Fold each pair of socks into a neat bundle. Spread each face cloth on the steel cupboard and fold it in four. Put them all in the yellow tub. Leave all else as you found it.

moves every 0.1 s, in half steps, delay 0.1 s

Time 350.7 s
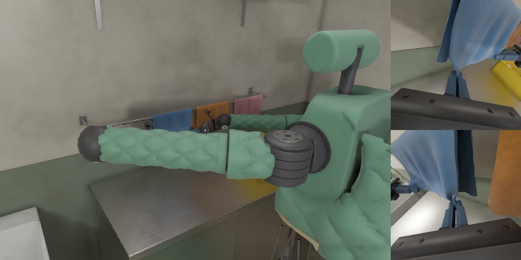C524 R497675632414547518527514595005e675645620 L456676605519547586598487486003e436587442

R533482445472500482500e477454519 L536476448470502482500e555328607
R532478446474500483500e477460516 L532474449471500483500e564346604
R530474450475498485500e478472512 L530472450475500485500e560380592
R530474453479498486500e478482509 L527474453478500488500e544424565
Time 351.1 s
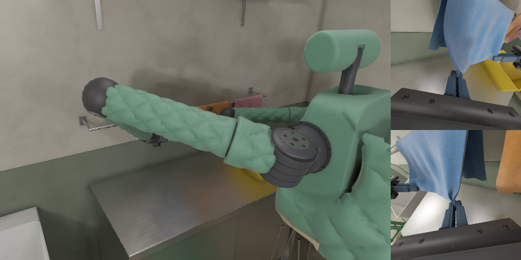C524 R504671622420560508529528592005e677636623 L463670595526559577595472489003e444556448

R527468453481500488500e477482508 L527470453478500488500e528454542
R526468451481500488500 L529470452479502486500e519474529
R526464449479500486500 L528468447479502486500e512484519
R532462443478500485500 L532464443478500488500e507490507
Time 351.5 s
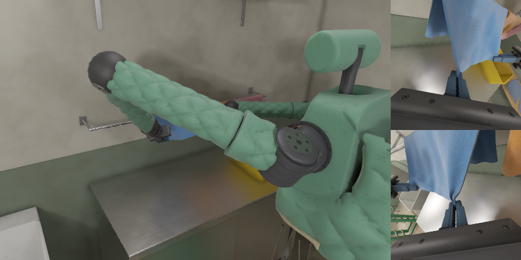C524 R510664613426567498532538587005e679631624 L469664586532567567592462493003e448543445

R536458442478498485500 L535460441476500486500e504492504
R538460441478498485500 L536464439476500486500e500500503
R538462438479500486500 L541464438479500486500e496508496
R536466436485500492500 L541468438485502489500e490514490
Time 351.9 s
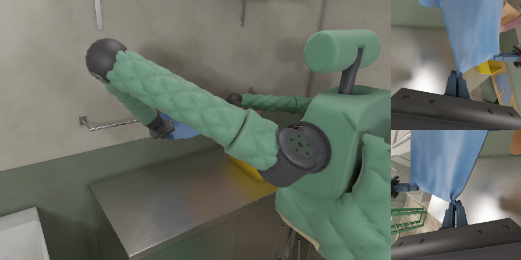C524 R518655601433574487536547580005e682625625 L477656574538573556588453501003e450535437

R539470436489500494500 L538470438490502493500e488518484
R539472436492500494500 L539470436492500494500e488520484
R538474435492500494500 L539472436490500495500e485524481
R538472435490500495500 L541472435490500495500e485526478
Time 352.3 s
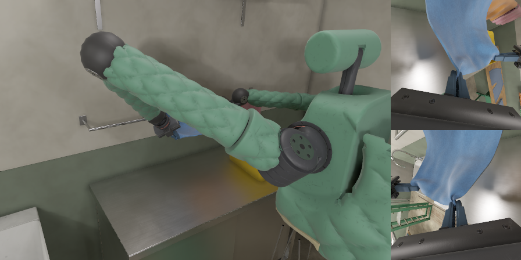C524 R526649588437575482539551577005e685622625 L485649561542575551586449504003e450532425

R539474436490500495500 L541474435492500494500e484528480
R541478438492500494500 L539478439493502493500e482532481
R535482446493500495500 L530482453495504494500e482534495
R523490460494500497500 L517494474496502496500
